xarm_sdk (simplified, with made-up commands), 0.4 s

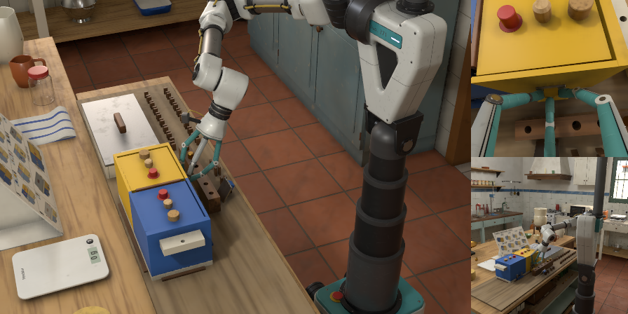R 488 -245 90, 46 -4 -89, -63 -72 -30, 12, tips 0 -15 199, 18 11 201, -1 1 196. Base. Camera 1084 1137 1212, -39 -72 -57, -87 48 -2
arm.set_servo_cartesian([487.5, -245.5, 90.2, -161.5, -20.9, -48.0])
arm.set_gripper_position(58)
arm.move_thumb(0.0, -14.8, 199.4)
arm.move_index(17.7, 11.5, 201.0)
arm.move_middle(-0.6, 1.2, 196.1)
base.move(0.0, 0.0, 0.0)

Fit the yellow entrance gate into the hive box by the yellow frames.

arm.set_servo_cartesian([487.9, -245.2, 79.7, -163.4, -19.0, -47.4])
arm.set_gripper_position(0)
arm.move_thumb(0.0, -4.9, 196.3)
arm.move_index(7.3, -1.6, 196.7)
arm.move_middle(-0.3, 0.5, 195.9)
